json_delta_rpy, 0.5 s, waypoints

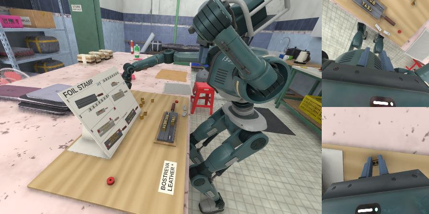R 661 -230 37, 29 2 -96, 7 -100 0, 17. L 208 -26 348, 0 -1 -100, 7 -100 1, 32. Base. Camera 478 714 480, -9 -87 -48, -100 7 6

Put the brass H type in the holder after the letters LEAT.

{"right": {"position": {"x": -48.4, "y": 23.6, "z": 60.0}, "rotation": {"roll": -0.3, "pitch": 0.4, "yaw": 4.8}, "grip": 0.08}, "left": {"rotation": {"roll": 0.1, "pitch": 0.0, "yaw": 0.9}}, "base": {"forward": 0.2, "left": 0.1, "turn_left": 0.0}}
